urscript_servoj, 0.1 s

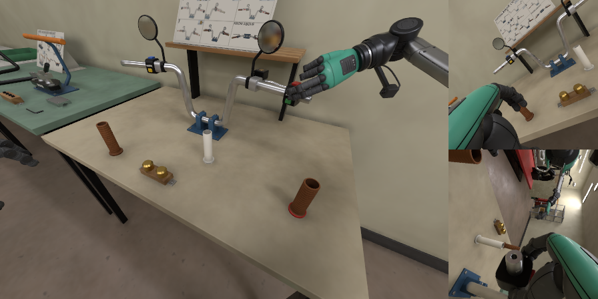R joints 106 54 -73 62 143 -88 -138, 629 -256 267, 61 56 -57, -68 73 0, 44, tips 15 18 124, 24 77 125, 6 77 126, -10 43 56, -22 42 51. L joints 91 127 -76 139 117 -23 -21, 422 349 186, 43 -17 -89, -83 31 -46, 66, tips 15 -6 124, 23 -87 126, 7 -87 125, -10 -41 66, -22 -39 59. Torso joints 157. Base. Head -6 26. Camera 197 -9 427, 77 -9 -64, -10 -100 2
servoj([1.8413, 0.9461, -1.2696, 1.0771, 2.4905, -1.5355, -2.4011]) # right
rq_move(138) # right
set_thumb([0.015, 0.018, 0.124]) # right
set_index([0.024, 0.077, 0.125]) # right
set_middle([0.006, 0.077, 0.126]) # right
set_ring([-0.010, 0.043, 0.056]) # right
set_little([-0.022, 0.042, 0.051]) # right
servoj([1.5931, 2.2188, -1.3319, 2.4272, 2.0349, -0.4078, -0.3611]) # left
rq_move(80) # left
set_thumb([0.015, -0.006, 0.124]) # left
set_index([0.023, -0.087, 0.126]) # left
set_middle([0.007, -0.087, 0.125]) # left
set_ring([-0.010, -0.041, 0.066]) # left
set_little([-0.022, -0.039, 0.059]) # left
set_torso([0.157])
set_base([0.000, 0.000, 0.0000])
set_head([-0.0997, 0.4514])

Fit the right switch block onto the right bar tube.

servoj([1.8478, 0.8614, -1.2685, 0.9941, 2.4676, -1.5310, -2.4073]) # right
rq_move(178) # right
set_thumb([0.017, 0.050, 0.115]) # right
set_index([0.022, 0.060, 0.122]) # right
set_middle([0.005, 0.059, 0.120]) # right
set_ring([-0.010, 0.042, 0.056]) # right
set_little([-0.021, 0.041, 0.051]) # right
servoj([1.5923, 2.2176, -1.3322, 2.4263, 2.0343, -0.4072, -0.3609]) # left
set_ring([-0.010, -0.041, 0.067]) # left
set_base([0.000, 0.000, 0.0005])
set_head([-0.0973, 0.4513])
